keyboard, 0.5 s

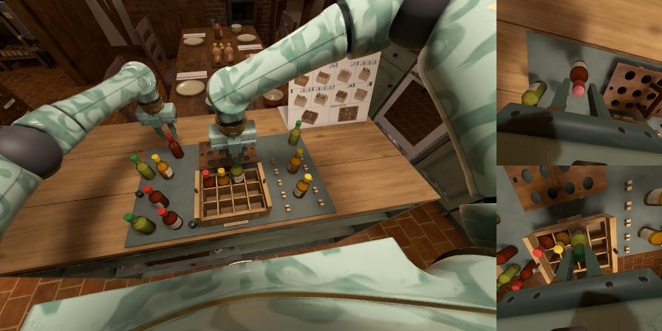R -38 385 294, 0 100 0, 99 0 17, 20. L -296 442 447, 0 100 -1, 99 0 16, 32. Base. Camera 573, 0 82 57, 100 0 0

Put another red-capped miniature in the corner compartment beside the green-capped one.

R> f43 x20 L> f2 x32
